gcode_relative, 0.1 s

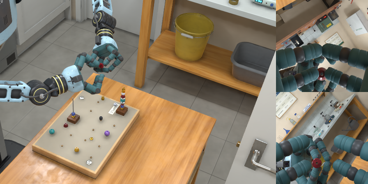R 594 -47 1256, 53 85 5, 59 -33 -73, 26, tips 19 -21 109, 19 21 109, -19 22 109, -19 -22 109. L 584 -1 1209, 49 -83 -27, 77 26 59, 0, tips 19 7 108, 19 -7 108, -19 -12 109, -19 11 109. Base. Camera 1072 -954 2086, -27 70 -67, 90 42 8

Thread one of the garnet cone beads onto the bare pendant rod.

T1 G91 G1 X-0.4 Y5.2 Z-1.8 A0.0 B0.0 C0.0 S25.9
T2 G91 G1 X-0.1 Y0.3 Z-0.2
